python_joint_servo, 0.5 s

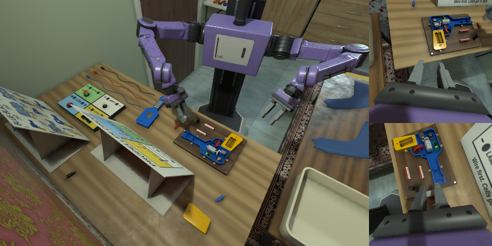R joints 112 42 69 89 106 63 -47, 597 -103 94, 21 52 -83, 92 -39 -1, 23. L joints 139 77 51 124 81 62 -8, 508 235 123, 51 -39 -77, -60 -80 0, 36. Torso joints 580. Base. Camera 1100 77 707, -59 -21 -78, -35 94 1
right.servo_j([1.949, 0.735, 1.204, 1.560, 1.845, 1.097, -0.813])
right.gripper.move(0.023)
left.servo_j([2.423, 1.352, 0.884, 2.168, 1.416, 1.075, -0.146])
left.gripper.move(0.036)
torso.move(0.580)
base.move(0.000, 0.000, 0.000)

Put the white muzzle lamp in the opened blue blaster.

right.servo_j([1.817, 0.556, 1.255, 1.253, 1.930, 1.182, -1.121])
right.gripper.move(0.019)
left.servo_j([2.423, 1.353, 0.884, 2.168, 1.417, 1.075, -0.147])
